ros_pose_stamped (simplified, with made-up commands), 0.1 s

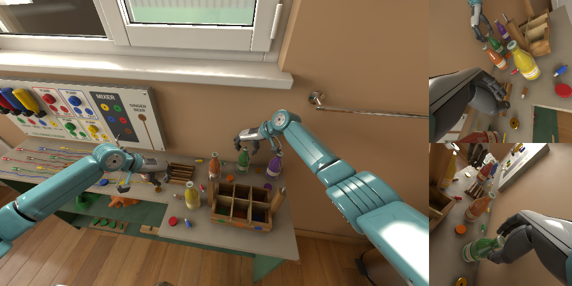R 623 -53 139, 12 0 -99, 32 94 4, 46, tips 15 16 125, 21 77 126, 4 77 126. L 447 258 103, 0 0 -100, -69 72 0, 14, tips 15 -32 125, 21 -61 126, 4 -61 126. Base. Camera 127 12 639, 72 10 -69, 14 -99 0
right_pose: {position: {x: 0.6230, y: -0.0529, z: 0.1393}, orientation: {x: 0.166, y: 0.984, z: 0.011, w: 0.061}}
right_gripper: {position: 0.0456}
right_thumb: {thumb_x: 0.0149, thumb_y: 0.0165, thumb_z: 0.1248}
right_index: {index_x: 0.0211, index_y: 0.0769, index_z: 0.1258}
right_middle: {middle_x: 0.0043, middle_y: 0.0773, middle_z: 0.1257}
left_pose: {position: {x: 0.4465, y: 0.2584, z: 0.1031}, orientation: {x: -0.372, y: 0.928, z: 0.000, w: 0.000}}
left_gripper: {position: 0.0137}
left_thumb: {thumb_x: 0.0152, thumb_y: -0.0325, thumb_z: 0.1245}
left_index: {index_x: 0.0211, index_y: -0.0613, index_z: 0.1257}
left_middle: {middle_x: 0.0045, middle_y: -0.0609, middle_z: 0.1256}
base: {forward: 0.0000, left: 0.0000, turn_left: 0.000}

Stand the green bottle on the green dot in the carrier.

right_pose: {position: {x: 0.6230, y: -0.0529, z: 0.1388}, orientation: {x: 0.166, y: 0.984, z: 0.010, w: 0.061}}
right_gripper: {position: 0.0457}
right_thumb: {thumb_x: 0.0150, thumb_y: 0.0164, thumb_z: 0.1248}
right_index: {index_x: 0.0211, index_y: 0.0770, index_z: 0.1258}
right_middle: {middle_x: 0.0043, middle_y: 0.0774, middle_z: 0.1257}
left_pose: {position: {x: 0.4466, y: 0.2585, z: 0.1033}, orientation: {x: -0.372, y: 0.928, z: 0.000, w: 0.000}}
left_gripper: {position: 0.0139}
left_thumb: {thumb_x: 0.0145, thumb_y: -0.0325, thumb_z: 0.1245}
left_index: {index_x: 0.0211, index_y: -0.0619, index_z: 0.1257}
base: {forward: 0.0000, left: 0.0002, turn_left: 0.000}
